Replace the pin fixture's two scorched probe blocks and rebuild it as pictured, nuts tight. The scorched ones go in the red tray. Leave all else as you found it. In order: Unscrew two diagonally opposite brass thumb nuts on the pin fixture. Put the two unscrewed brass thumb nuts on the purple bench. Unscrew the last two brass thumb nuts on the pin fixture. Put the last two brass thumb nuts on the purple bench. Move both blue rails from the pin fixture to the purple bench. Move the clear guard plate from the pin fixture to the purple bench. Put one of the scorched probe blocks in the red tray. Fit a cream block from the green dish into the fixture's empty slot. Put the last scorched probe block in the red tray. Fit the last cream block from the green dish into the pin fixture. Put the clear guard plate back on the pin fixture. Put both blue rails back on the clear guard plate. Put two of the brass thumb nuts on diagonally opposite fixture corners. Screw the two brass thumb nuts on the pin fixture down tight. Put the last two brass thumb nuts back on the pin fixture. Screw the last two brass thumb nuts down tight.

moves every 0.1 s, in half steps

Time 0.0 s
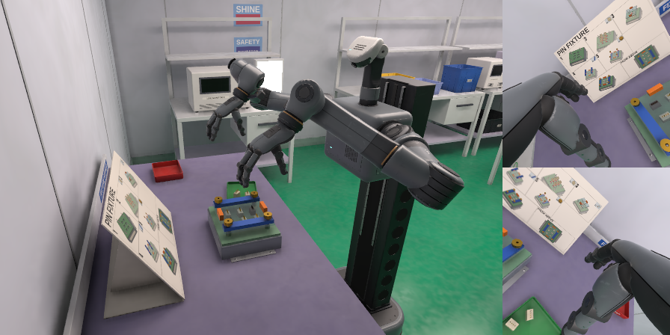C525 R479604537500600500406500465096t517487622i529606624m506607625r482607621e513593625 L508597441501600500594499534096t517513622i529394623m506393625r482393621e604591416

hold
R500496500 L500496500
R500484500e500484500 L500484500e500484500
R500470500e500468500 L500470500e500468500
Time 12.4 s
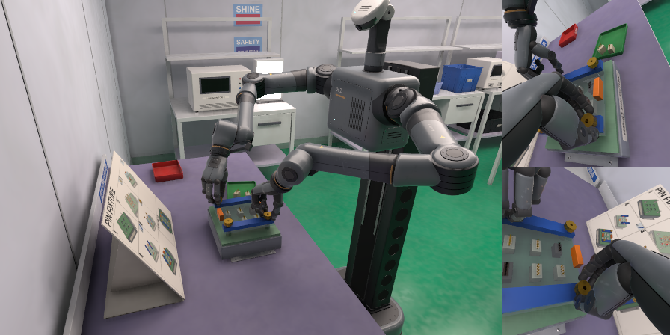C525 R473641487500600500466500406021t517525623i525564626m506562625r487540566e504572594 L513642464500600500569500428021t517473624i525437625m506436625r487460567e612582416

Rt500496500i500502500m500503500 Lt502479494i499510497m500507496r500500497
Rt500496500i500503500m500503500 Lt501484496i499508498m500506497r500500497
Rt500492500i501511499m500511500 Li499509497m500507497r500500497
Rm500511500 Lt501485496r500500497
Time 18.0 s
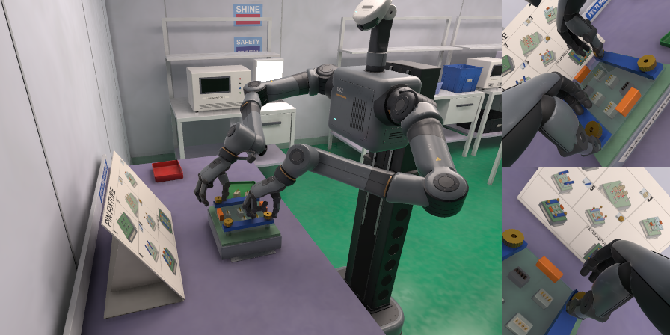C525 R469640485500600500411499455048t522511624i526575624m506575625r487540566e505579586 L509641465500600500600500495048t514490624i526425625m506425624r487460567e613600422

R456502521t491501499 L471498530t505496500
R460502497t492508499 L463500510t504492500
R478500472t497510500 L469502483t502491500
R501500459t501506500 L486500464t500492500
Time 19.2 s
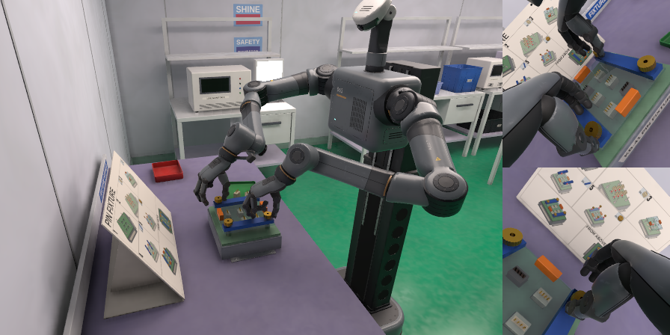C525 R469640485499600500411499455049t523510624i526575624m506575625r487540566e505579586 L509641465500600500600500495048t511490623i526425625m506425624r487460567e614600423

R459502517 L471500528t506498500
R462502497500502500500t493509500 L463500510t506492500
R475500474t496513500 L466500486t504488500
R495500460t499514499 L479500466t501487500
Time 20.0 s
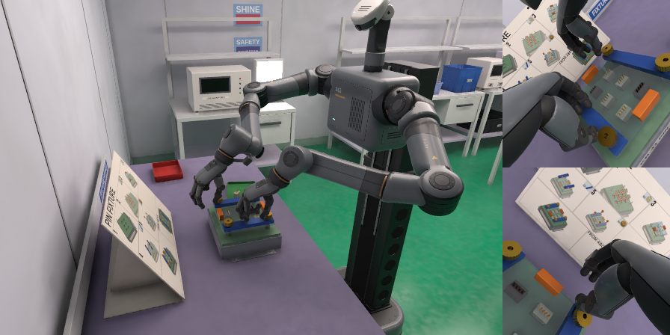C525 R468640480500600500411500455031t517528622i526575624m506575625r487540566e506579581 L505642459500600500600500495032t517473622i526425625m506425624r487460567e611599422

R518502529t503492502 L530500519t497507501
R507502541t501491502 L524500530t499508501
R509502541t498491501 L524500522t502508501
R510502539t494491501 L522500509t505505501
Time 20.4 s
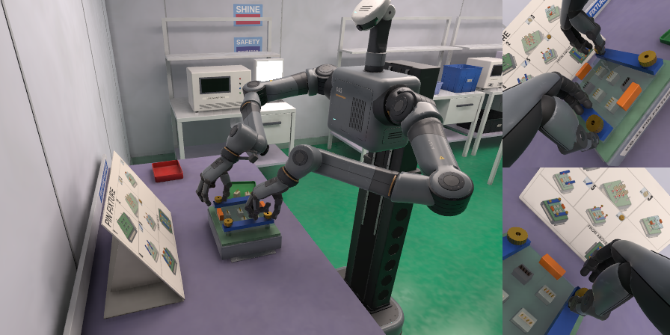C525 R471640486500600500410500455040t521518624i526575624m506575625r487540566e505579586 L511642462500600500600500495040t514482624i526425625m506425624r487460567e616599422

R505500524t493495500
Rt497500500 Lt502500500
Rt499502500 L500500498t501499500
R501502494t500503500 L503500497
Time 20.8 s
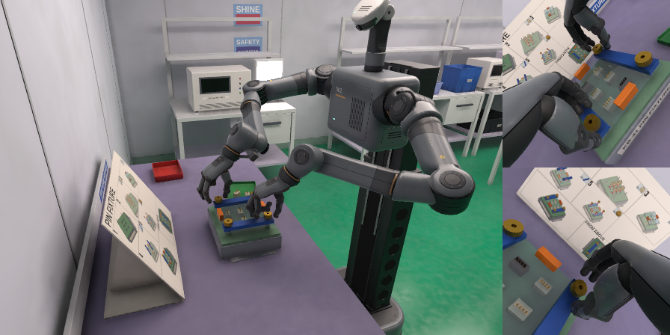C525 R472641488500600500410500456041t517517624i526575624m506575625r487540566e505579590 L512641463500600500600500495041t517482624i526425625m506425624r487460567e617599422

Lt500499500
hold
hold
R490500490 L487500505
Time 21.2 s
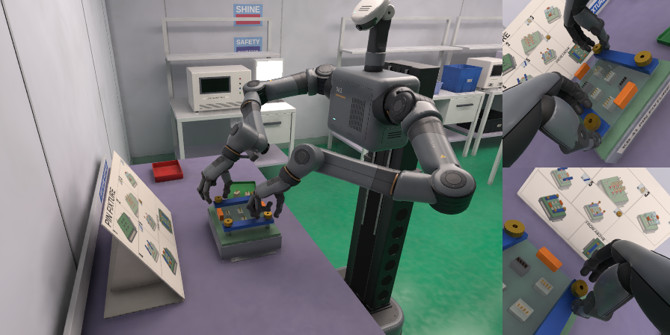C525 R472641488500600500410500456040t517518624i526575624m506575625r487540566e505579589 L512641463500600500600500495040t517482624i526425625m506425624r487460567e618598422

R479500483 L475500511
R472500496 L475500519
R469498511 L479500528e472510506
R465500508t501508499 L472500522t502492499
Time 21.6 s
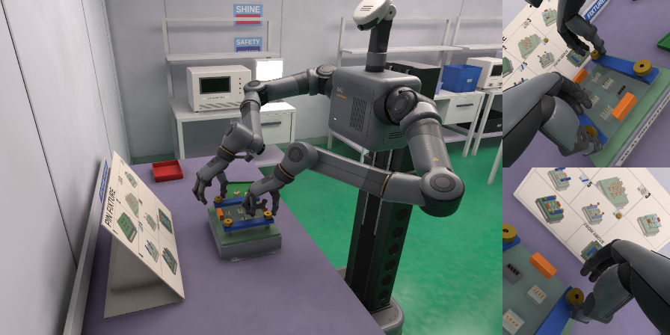C525 R467640487500600500411500455048t516510624i526575624m506575625r487540566e505579587 L508641467500600500600500495048t516489624i526425625m506425624r487460567e612601423

R462500495t501511499 L465500510t502489499
R473500475t502513499 L466500486t501487499
R493500459t504512499 L475502466t499488499
R515500460 L496502456
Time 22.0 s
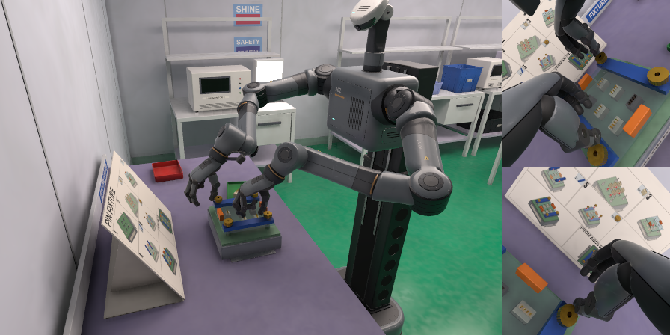C525 R463641483500600500410500456035t516523623i526575624m506575625r487540566e506579583 L501642464500600500600500495035t518477623i526425625m506425624r487460567e607601424

R529498470t503502500e501494478 L515500462t498499500
R535498492t502498501e499498494 L527498480t498504501
R528498513t499495501e498500516 L531500497t499507501
R514500530t499495501 L525500518t500509501
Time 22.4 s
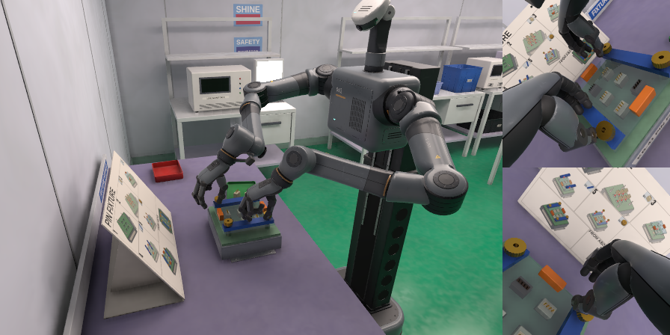C525 R469640481500600500411499455034t520524623i526575624m506575625r487540566e505579581 L507641460500600500600500495034t515475623i526425625m506425624r487460567e613598422

R502500537t497494500 L517500533t501510501
R485502540t494492500 L507502543t503508501
R470502540t491492500 L491500547t506504501
R458502529502502500500t490497500 L475496537t507499500
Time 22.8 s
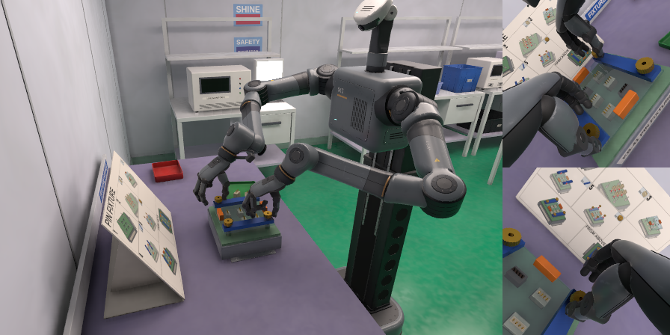C525 R468640486500600500410500456050t520508624i526575624m506575625r487540566e505579587 L508641466500600500600500495049t515490624i526425625m506425624r487460567e612601423

R455502510t490505500 L463498520t506494500
R468502480t494510499 L463500492t504491500
R493502457t499507500 L475502468t501492500
R520498457t503504500 L482500473t499496500
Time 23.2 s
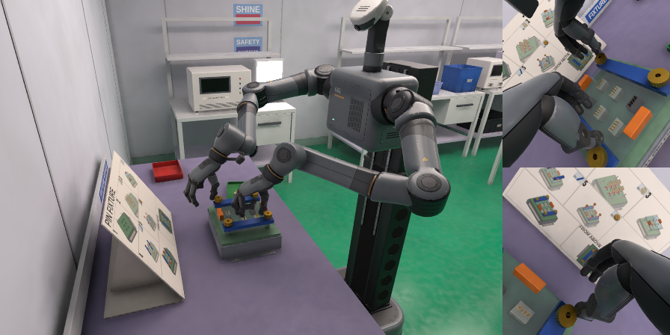C525 R462641483500600501410500457039t510519623i526575624m506575625r487540566e506579583 L500642465500600500600500495040t520481624i526425625m506425624r487460567e606602424

R534496467t506502500 L485498484t497498500
R540498487498498500500t508496501e501498496 L500496475t497500500
R533504510t506492501e497498512 L520498455
R518502527t502491501e496498528 L543500465t499501500
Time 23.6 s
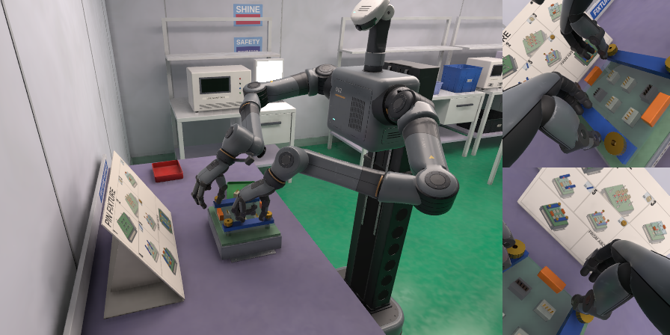C525 R469640480500600500411500455035t521523623i526575624m506575625r487540566e506579581 L503641457500600500600500495039t517481624i526425625m506425624r487460567e609599422

R506502538t499490501 L555500492
R486502542t497492501 L550500524
R471502536t494494500 L536498541
R460502522t493500500 L513500532
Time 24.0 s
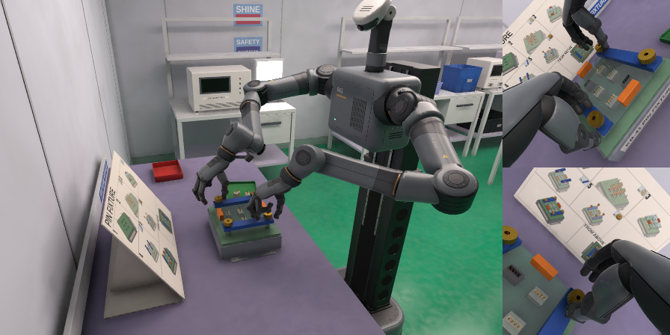C525 R467640487500600500411500455051t521507624i526575624m506575625r487540566e505579587 L513641462499600500600501495040t517481624i526425625m506425624r487460567e618598421

R461502501500502500500t493507500
R474502478t496512500 L496504499
R490500463t499513500 L501502494
R492496465t502511499
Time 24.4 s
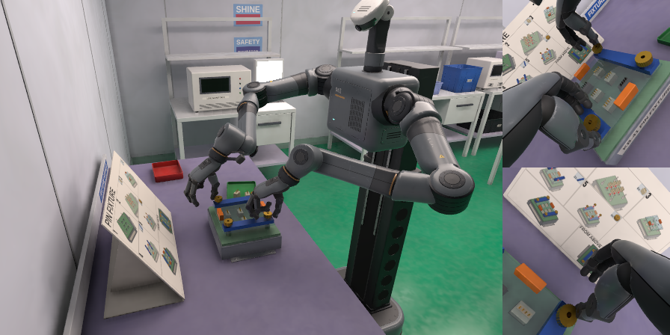C525 R462641483500600500410500456042t511517624i526575624m506575625r487540566e505579583 L512641463500600500600500495040t517481624i526425625m506425624r487460567e617598421

R490496471t505508499 L505498497
R511498472t504502500e504494474
R537500472t502498500
R553502492
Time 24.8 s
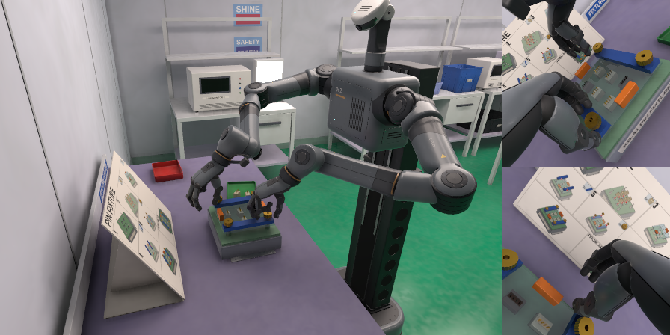C525 R466640477500600500410500456038t516520623i526575624m506575625r487540566e506579577 L512641462500600500600500495040t517481624i526425625m506425624r487460567e618598421

R552502522 L500500502
R531500552
R508500565
R498500545
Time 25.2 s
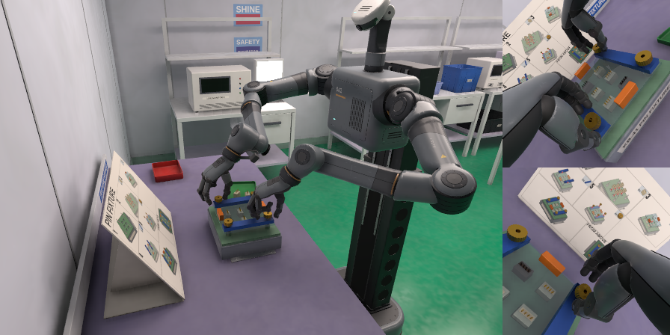C525 R472640487499600499410499456040t516519623i526575624m506575625r487540566e505580587 L512641462500600500600500495040t517481624i526425625m506425624r487460567e618598421

R499500514
hold
hold
L500500500
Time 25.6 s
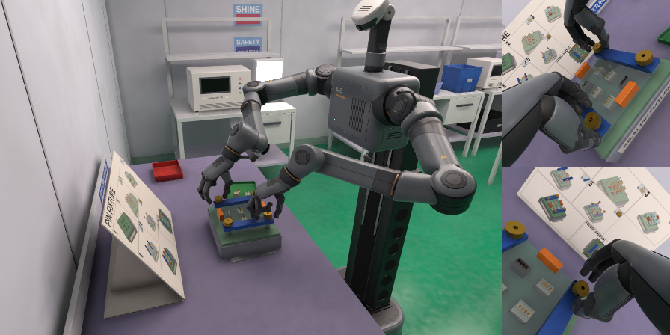C525 R472640487500600500410500456039t516519623i526575624m506575625r487540566e505579589 L512641462500600500600500495040t517481624i526425625m506425624r487460567e618598421

hold
hold
R500500502 L500500502
hold
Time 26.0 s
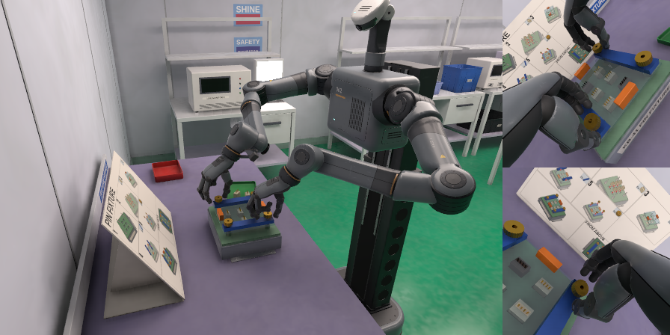C525 R472640488500600500410500456039t516519623i526575624m506575625r487540566e505579589 L512641463500600500600500495040t517481624i526425625m506425624r487460567e618598421

hold
R490500491 L487500505
R479498485 L475498513
R472498496 L476498523
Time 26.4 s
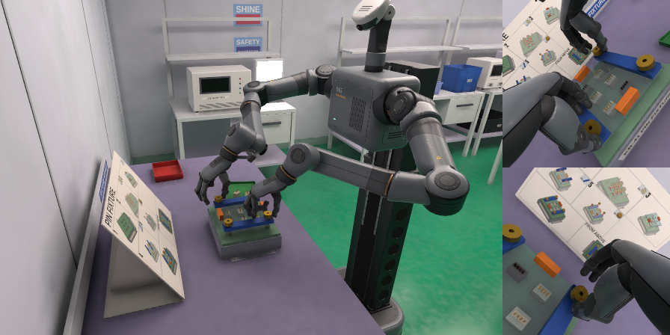C525 R470640486500600500410500456045t515514623i526575624m506575625r487540566e505579587 L509641464500600500600500495046t515488624i526425625m506425624r487460567e615600422

R469500511t501503500e498490508 L479500530
R463500508t502508500 L472500522t502491499
R464500494t502510500 L465500508t502489499
R477500474t502511500 L468500487t501488499
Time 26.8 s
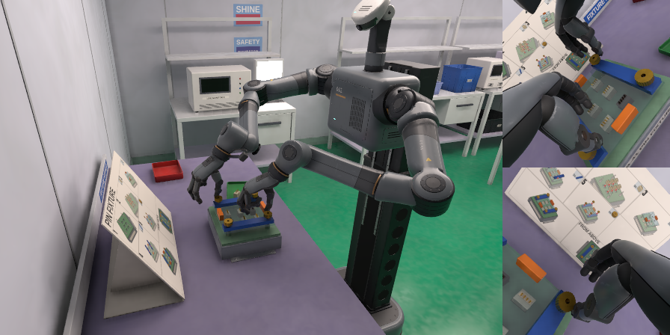C525 R463640487500600500410500456043t515515624i526575624m506575625r487540566e505578586 L504641468500600500600500495040t518482623i526425625m506425624r487460567e608603424

R490500463t503510500 L479502466t499491499
R492498465t503507500 L497500460
R490498473t503502500 L514498464t498500500
R510496474t500498500 L526500477t499503501
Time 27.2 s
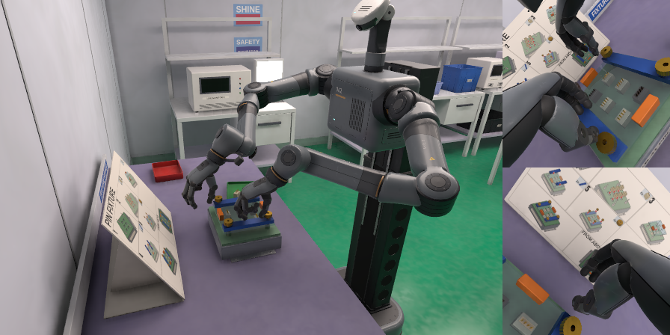C525 R461641480500600500410500456035t518524623i526575624m506575625r487540566e506579580 L504641460500600500600500495032t517473622i526425625m506425624r487460567e609600423

R539498474t499495500 L530502497t499506501e529484490
R552500496 L527502516t500509501
R552500522e495498532 L526502529t501512501
R534498551e492494552 L529502525t503513502
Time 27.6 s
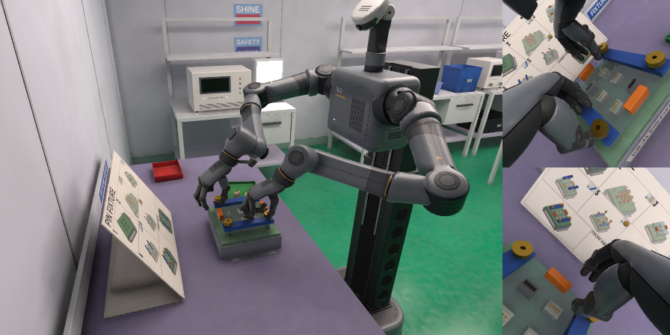C525 R472641480500600500410500456039t517519624i526575624m506575625r487540566e506579580 L509642461500600500600500495039t510480623i526425625m506425624r487460567e614598422

R511498566500502500500t500503500i500498500m500497500e494496560 L531498515502502500500t507503502i500503500m500502500
R504498546500514500500i500499500m500498500e498500528 L522494513500516500500t505494500i500502500m500501500
R508496510500532500500t500510499i500496500m500495499r500500498 L513498513500534500500t502486498i500505499m500504499r500499498
R509498488502550498500t499500500i500501500m500499500r500500501 L508502502500560498500t500497500i500502500m500502500r500499500
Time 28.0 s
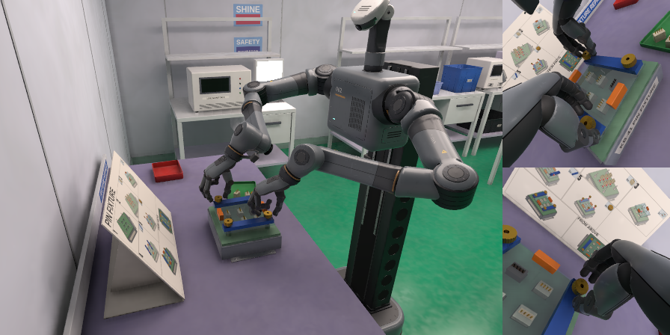C525 R473640488500600499404499472030t517525623i526572624m506572624r487540566e505579587 L513641465500600500597500476030t518475623i526429624m506428624r487460566e618595420

R503498488502564500500t500507499i500496500m500495499r500500499 L504502493500584498500t500495500i500503500m500502500
R499498496500570502500t500497500i500499500m500500501r500500501e513512435 L501498494500594500500t500490498i499506499m500506499r500500498e468462489
R498498502500572502500 L500496500500596500500t500502500i500499500m500500501r500501501
R498498502500572500500m500502500 L499498504500598498500i500498500
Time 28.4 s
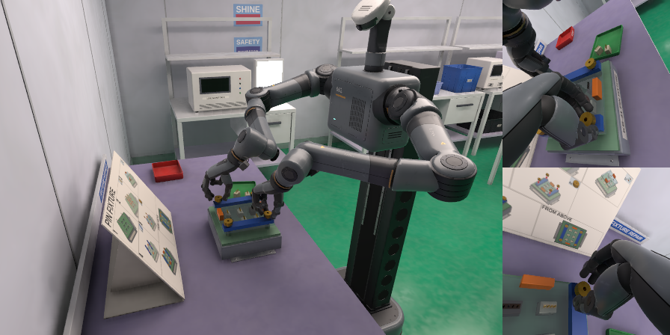C525 R473640487500600499403500524031t517523623i526571624m506571625r487540566e508583574 L514641464500600499559500419025t517473623i526431624m506431624r487460566e612587418

R500500500500568500500 L498498502500598498500t499508501m500497501
R500500498502542500500 L498498500500596498500t499504501
L500498498500598498500t500501500
L500498500498598498500
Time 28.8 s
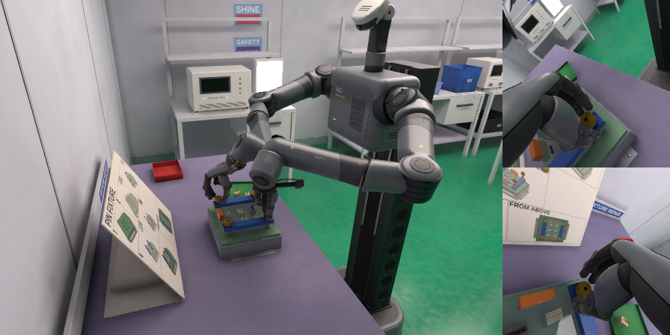C525 R473640487500600500412500548032t517523623i526571624m506571624r487540567e511585564 L514641463499600500490500401032t517478624i526429624m506429625r487460567e596590422

L500496502498590498500
L500496502498558498500
L500500500
hold
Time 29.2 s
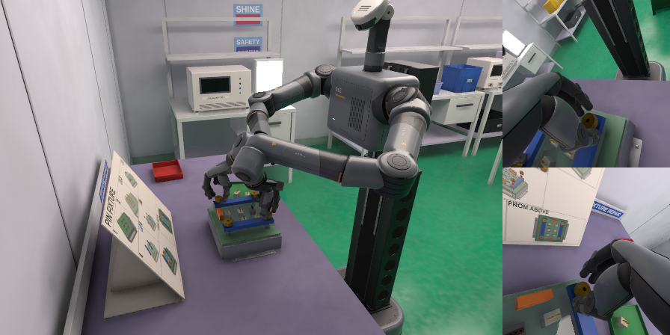C525 R473640487500600500412500548032t517522623i526571624m506571624r487540567e511585564 L513641464500600500456500410032t517477623i526429624m506429625r487460567e585590426

L502500500500500500500
hold
hold
Rt500504500i500496500m500496500 L500502500t500495500i500504500m500505500
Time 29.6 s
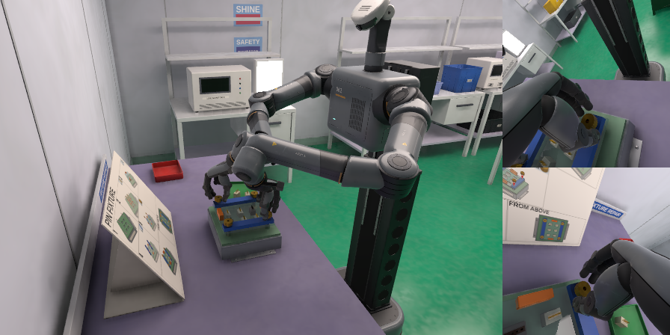C525 R473640487500600500412500548032t517523623i526571624m506571624r487540567e511585564 L513641464500600500456500410032t517477623i526429624m506429625r487460567e585590426

R500502500500498500500 L500504498500498500500
Ri500496500m500496500 Li500504500m500505500
R500502500t500503500i500496500m500495500 L500500500t500496500i500504500m500506500
Rt500503500i500496500 Li500504500m500505500
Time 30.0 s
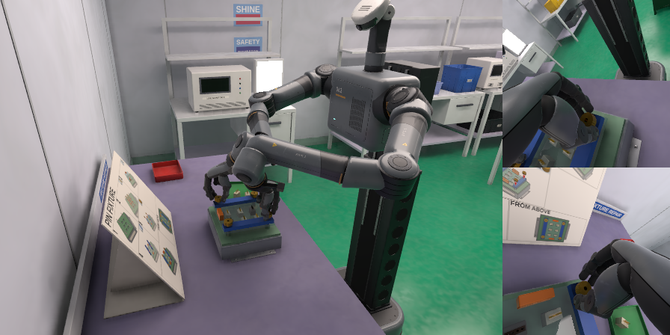C525 R473640487500600500412500547022t517527623i525566624m506566624r487540567e511585565 L513641464500600500457500410021t517473624i525435624m506435625r487460567e585591426

Ri500496500m500495500 Lt500501500i500504500m500503500
Rt500498500i500496500m500500501 Li500504500m500500499
R500500500500492500500i500495500m500501500e494492507 L500500500500492500500t500497499i500501500m500503499
R500500500500456500500t500505499i500498499m500497498e480484541 L500500500500454500500t501490498i500502499m500506498r500499498
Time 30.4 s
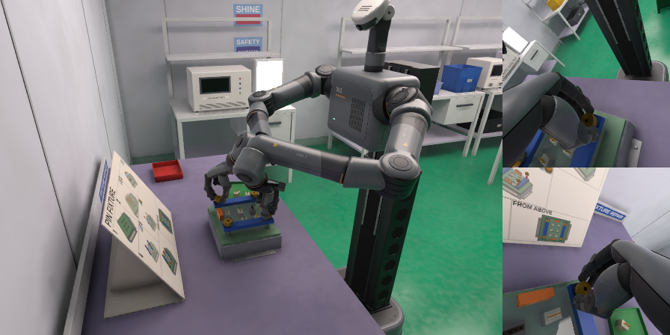C525 R473640487500600500409500541022t517525623i525562625m506565625r487540567e511584565 L513641464500600500464500407020t517473623i525437625m506436625r487460567e585591426

R502502500500418498500t501511498i500496499m500494498r500500497 L502500502500416500500t501487497i500503499m500507498r500500497
R503502503500400498500t501513497i500496498m500494498 L502500502500400502500t501487497i500505498
R503500505500394498500t500513497i500496498m500494498r500500497e479478594 L502500502502396502500t501487496i500506498m500507497r500500497e593484470
R503502505498394498500t500513497i500495498r500500497 L502500502502394502500t502486496m500508497r500500497
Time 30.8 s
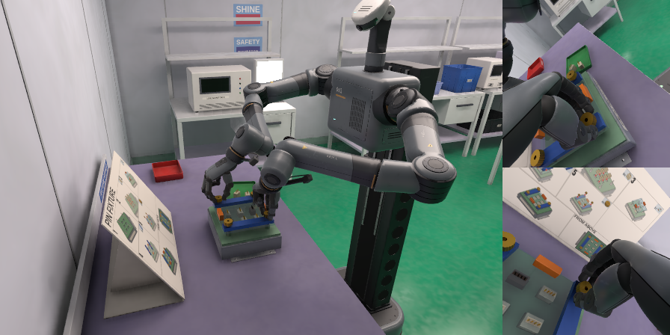C525 R473640486500600501406500467017t518529623i525562624m506564624r487540563e506580583 L513641464500600499537499407018t516471623i525437624m506437625r487460563e602589420

R501502504498396498500i500494498m500493497r500500497e492472572 L500500502502394502500t502485496i500506498r500500497
R501500504500396498500r500500497 L501498504502396502500r500500497e570514500
R499500504500400498500t499512496m500492497r500500497e495454530 L499496506502402502500r500500497e555564519
R497500505499410496500 L499496506502410502500
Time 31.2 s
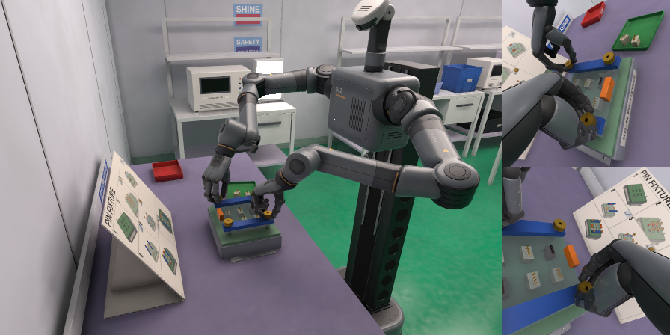C525 R474640487500600501455501411017t518529623i525561624m506564624r487540560e504572594 L513641464501600500591499459018t516471623i525437624m506437625r487460559e617593419

R497500505498424498500r500501497 L499494504502422502500r500499498
R497498505498430498500 L497496503502428502500
R495498503500430498500 L497498503500428502500
R498496500500428500500t500512497r500501499e503540468 L497498503500430502500r500499499
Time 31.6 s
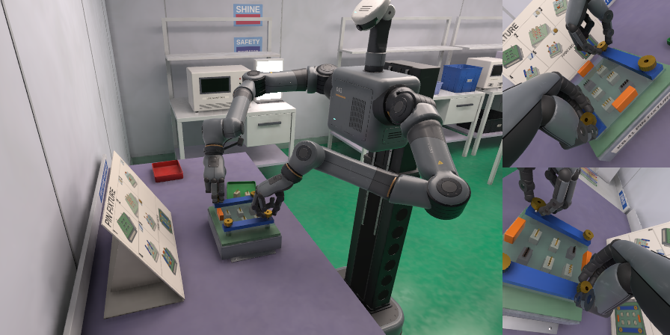C525 R474640487499600501507501400017t517529623i525561624m506564624r487541557e504570591 L513641464500600501599500513017t517471623i525437624m506437625r487459558e618604424

R498496500498432498500e507552461 L497496503500434502500
R500496500498456498500 L497494503500458500500
R500494500 L497494503498486500500r500499499
L500496502
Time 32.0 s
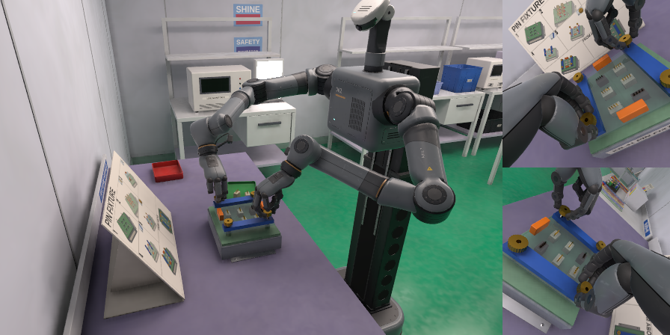C525 R474639487500600500533500406017t517529623i525561624m506564624r487542557e505576586 L513640464500600500593500537017t517471623i525437624m506437625r486458557e613610428

Rt500508498i500498500m500494498r500501500 L500496502500500500500
hold
hold
L500500500t502488497
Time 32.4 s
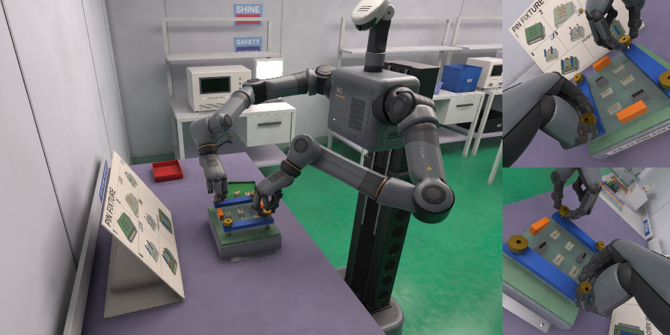C525 R474639487500600500533500405018t517529623i525561624m506564625r486543557e505576586 L513640464500600500593500537017t517471623i525437624m506437625r486457557e613610428

Lt502490497i500504499m500506497
R500500498 L502500498
R500500498 Lt500490498m500506498
hold
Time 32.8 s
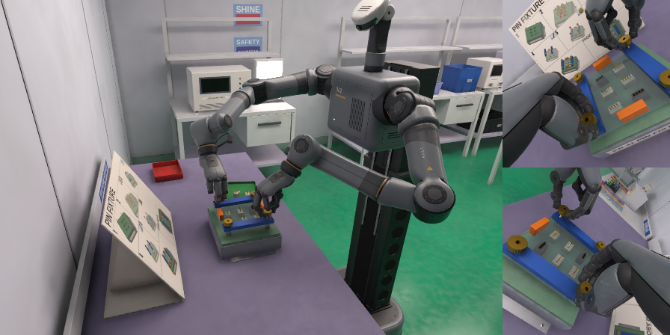C525 R474639487500600500533500405018t517529623i525561624m506564625r486543557e505576586 L513640464500600500593500537018t518471623i525436624m506437625r486457557e613610428

hold
R500490498 L500492498
R500480500 L502482498
R501470504t500509498i500497499m500493497 L512474492
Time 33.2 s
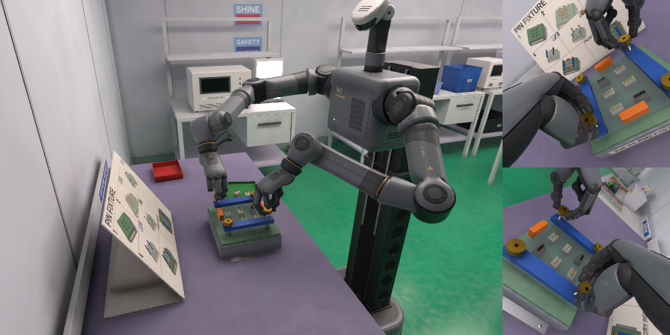C525 R474636487500600500533500406018t517529623i525561624m506564625r486543557e505575586 L514638464500600500593500537018t517471624i525436624m506437625r486457557e613610428

R499468514500504500500 L526474485500502500500
R493494541500516500500 L543496475500504500500
R487530567500526500500 L557524466500504500500
R483550582500530500500 L559552464500506500500
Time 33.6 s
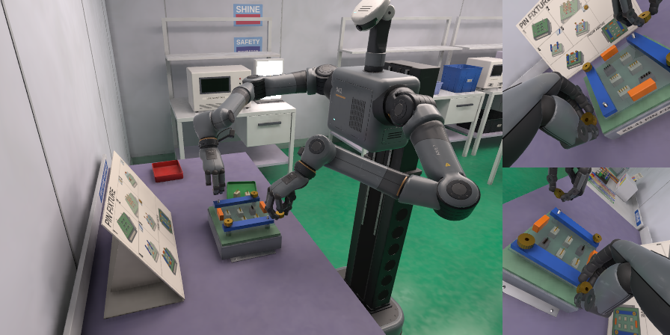C525 R471638497499600500519500402018t517528623i525561624m506564624r486543557e505574596 L524639457499600500594500535018t517471624i525436624m506437625r486457557e625606426

R480552588500532500500t500512497m500493497e514504583 L558570464500506500500t501488497i500505499
R480554588500532498500t501513497i500496499m500492497e518502576 L553574465500506500500t501486496i500506499m500508497
R480554586500532500500t501514496e519504568 L548574468t501485495i499507498
R480556586500532500500t501511497i500497499e522506565 L541566473500504500500
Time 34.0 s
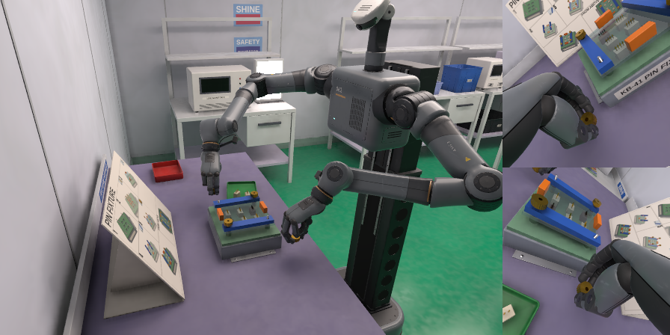C525 R467650517500600500494500400017t517529623i525561624m506564624r486543557e508575613 L535656450500600501595500531017t517470623i525436624m506437625r486457557e643601428

R483552582500532500500t500509497i500498499m500493497e522506556 L531552482
R485544566500526500500t500508498e519502543 L517540489498502500500
R489538549500520500500 L507532495t500489497i500505498m500506497
R493534529 L502520498t500496499i500502499m500502499
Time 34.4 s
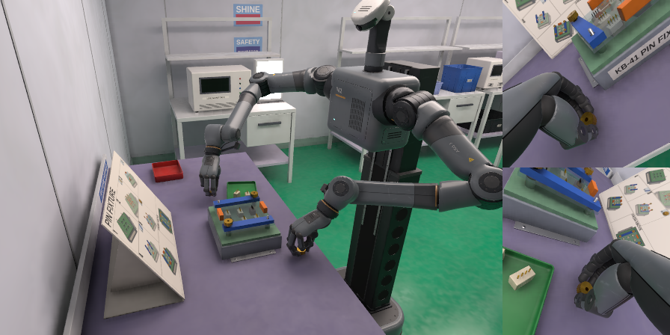C525 R464659530500600500476500403018t517528623i525561624m506564624r486543557e512577623 L538664448500600500596500529018t517471623i525436624m506437625r486457557e647601430

R497530512t500507499i500499500m500495499 L500508500t500501500i500499500m500499500
R498520502t500503500m500498500 Lt500501500i500499500m500499500
R500510500t500499500i500501500m500501500 L500500498t500502500i500498500m500498500
Ri500501500 Lt500502500i500498500m500498500
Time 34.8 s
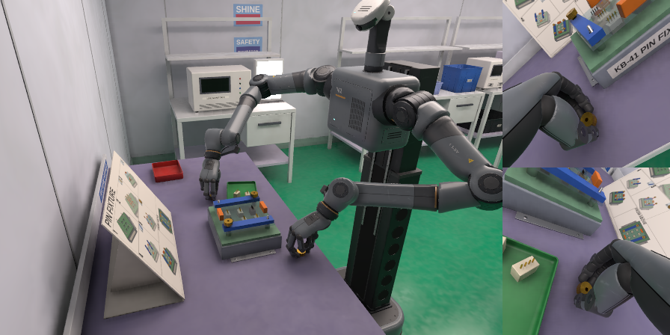C525 R464663531500600500477500403020t516527624i525562624m506565625r486543557e513579623 L538664448500600500596500529022t517473623i525434624m506435625r486457557e647602430

Rt500498500i500502500m500502500 Lt500506500i501494501m500493500r500501502
Rt500498500i500503500m500502500 Lt500506500i501494500m500492499r500501505
Rt500494500i501507500m500507500r500499502 Lt500504500m500494499r500502506
Ri501508501r500499505 Lt500502500i500498500m500498500r500502506
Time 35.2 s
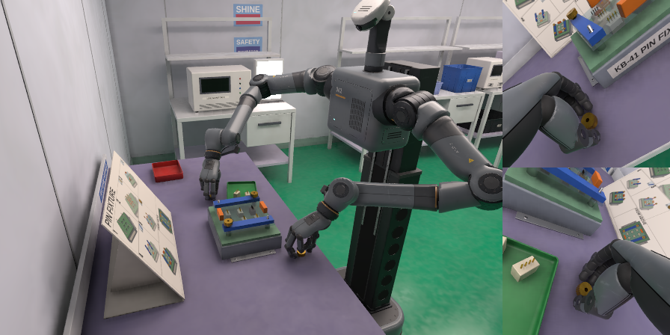C525 R464663531500600500477500403029t516523623i525567624m506569625r487542558e513579623 L539664448500600500596500529034t517478623i526428624m506427624r487459562e648602430

Rt500497500r500497507 Lr500501505
Ri500504500r500498507 Lr500500504
hold
Rr500500503 Lr500500501
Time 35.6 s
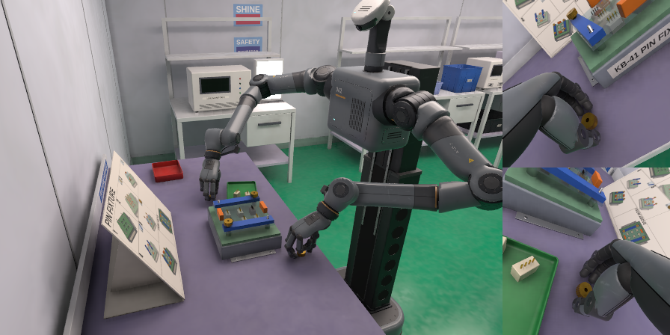C525 R464663531500600500477500403035t516521623i526572624m506572625r487540565e513579623 L539664448500600500596500529035t517479623i526428625m506427625r487460566e648602430

R502496498500502500500t501497500i500503500m500503500 L500496502t500503500i500497500m500498500
R505480495500504500500 L498480502
R512464491500506500500 L489462502500502500500
R528456476500516500500t500499500 L469452503500504500500
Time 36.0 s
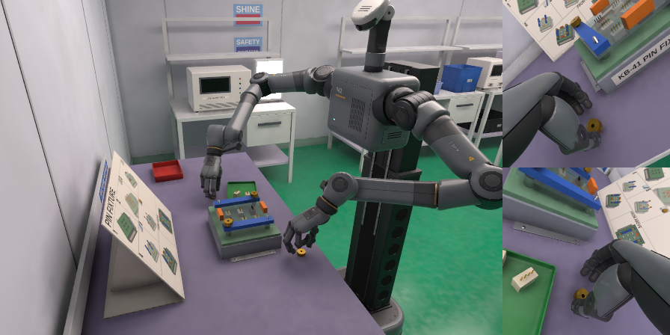C525 R466658529500600500472500404040t517519623i526575624m506575625r487540566e513577624 L537659448500600500596500528040t517482623i526425625m506425625r487460566e647600429

R542456460500524500500 L448446504500506500500
R550456452500526500500 L435438506500506500500
R550456452500528500500 L429436506500506500500
R550456454500528500500 L426438508500508500500
